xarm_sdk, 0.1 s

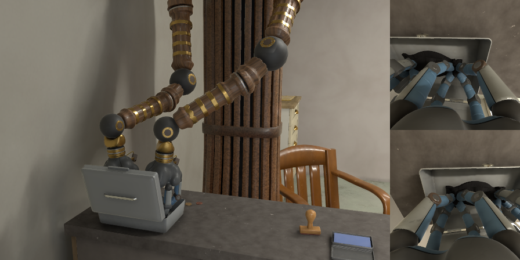R 609 -236 34, 0 12 -99, 71 70 8, 6, tips 0 -11 179, 17 1 179, 1 14 178, -14 1 179. L 609 -106 34, 0 -11 -99, -70 71 -8, 7, tips 0 15 177, 14 0 179, -1 -12 179, -17 1 177. Camera 1720 426 577, -92 -33 -21, -34 94 -1
right.set_servo_cartesian([608.7, -235.7, 34.2, 175.2, -4.9, 135.1])
right.set_gripper_position(25)
right.move_thumb(0.0, -11.3, 179.1)
right.move_index(16.7, 0.8, 178.8)
right.move_middle(0.7, 14.1, 178.2)
right.move_ring(-14.4, 0.6, 178.6)
left.set_servo_cartesian([609.0, -106.2, 34.4, -175.3, -4.6, -135.4])
left.set_gripper_position(33)
left.move_thumb(0.0, 14.6, 176.9)
left.move_index(13.9, 0.2, 178.6)
left.move_middle(-1.3, -12.4, 178.6)
left.move_ring(-17.1, 0.9, 177.4)

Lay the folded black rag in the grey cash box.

right.set_servo_cartesian([608.6, -235.7, 33.4, 175.4, -4.5, 135.0])
right.set_gripper_position(0)
right.move_thumb(0.0, -16.3, 173.6)
right.move_index(12.7, -0.2, 170.3)
right.move_middle(-0.3, 12.1, 170.7)
right.move_ring(-11.9, -0.4, 170.1)
left.set_servo_cartesian([609.3, -107.3, 34.3, -175.3, -4.6, -135.4])
left.set_gripper_position(0)
left.move_thumb(0.0, 19.2, 173.4)
left.move_index(11.4, 0.2, 170.6)
left.move_middle(-0.3, -11.9, 170.6)
left.move_ring(-14.1, -0.1, 170.9)
